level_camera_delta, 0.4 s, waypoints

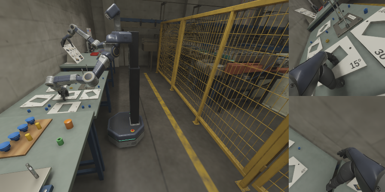R -949 199 1558, 0 100 0, -98 0 -19, 96, tips 15 -12 123, 21 106 124, 4 106 125, -13 107 122, -28 104 102. L -709 566 925, 0 100 0, 28 0 -96, 59, tips 15 -10 124, 23 -85 125, 7 -83 125, -10 -40 66, -21 -39 60. Base. Camera 1380, 2 49 87, 100 -4 0

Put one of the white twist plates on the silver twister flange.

R498502500500500500500i500500500r500500500 L501515501497500498479t500495500i500507500m500507500l500500500 B500500500
